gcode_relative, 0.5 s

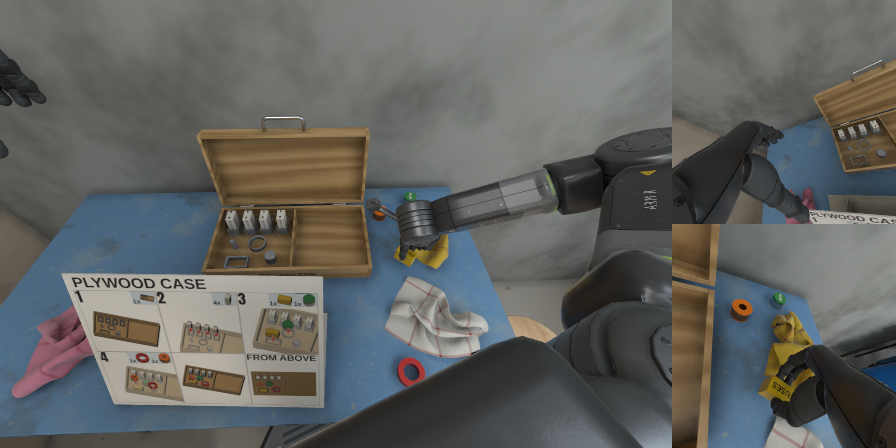R 359 -350 61, -6 10 -99, 51 -85 -12, 21, tips 15 27 124, 24 64 125, 6 63 125, -10 41 57, -22 42 51. L 456 195 496, 0 0 -100, -100 0 0, 96, tips 15 12 123, 21 -106 124, 4 -106 125, -13 -107 122, -28 -104 102. Base. Head -22 50. Camera 69 -30 648, 59 -24 -77, -37 -93 0

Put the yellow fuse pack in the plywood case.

T1 G91 G1 X36.8 Y57.0 Z42.4 A-1.1 B-1.1 C10.4 S6.3
T1 M100 (ring) 0.3 1.7 -0.8
T2 G91 G1 X-0.1 Y0.1 Z0.0
